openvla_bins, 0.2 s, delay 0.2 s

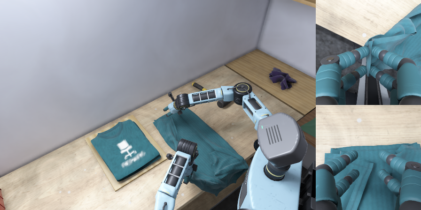R 79 36 1495, -26 26 93, 83 -43 36, 32, tips 19 -24 132, 19 24 131, -19 24 131, -19 -24 131. L 125 327 1092, 5 71 71, 47 -64 61, 0, tips 18 10 129, 19 -6 127, -19 -8 128, -19 7 128. Base. Camera 2049, -5 -71 -71

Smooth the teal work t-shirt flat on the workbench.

126 127 130 129 128 129 72 128 128 128 128 128 128 128 128 128 128 128 128 128 128 128 128 128 128 0 128 128 128 128 128 128 128 128 128 128 128 128 128 128 128
